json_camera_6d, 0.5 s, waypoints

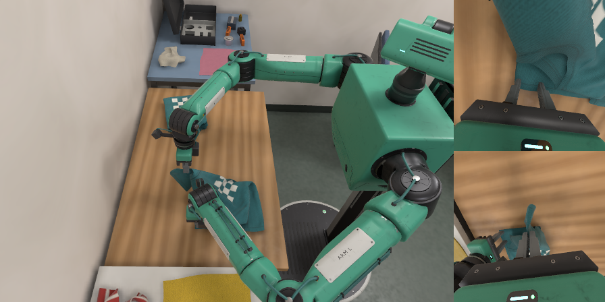R -141 61 1055, -5 72 70, -2 -70 72, 3. L -80 258 1069, -5 56 82, 100 3 4, 36. Base. Camera 999, 5 -65 -76
{"right": {"position": [-0.141, 0.061, 1.055], "rotation": [-0.998, -0.027, -0.051, -0.017, -0.698, 0.716], "gripper": 0.003}, "left": {"position": [-0.080, 0.258, 1.069], "rotation": [-0.001, -0.826, 0.564, 0.999, 0.028, 0.043], "gripper": 0.036}, "base": [0.000, 0.000, 0.000]}

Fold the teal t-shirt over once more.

{"right": {"position": [-0.142, 0.061, 1.055], "rotation": [-0.998, -0.027, -0.051, -0.018, -0.698, 0.716], "gripper": 0.000}, "left": {"position": [-0.080, 0.260, 1.070], "rotation": [-0.001, -0.825, 0.565, 0.999, 0.027, 0.042], "gripper": 0.029}, "base": [0.000, 0.000, 0.000]}
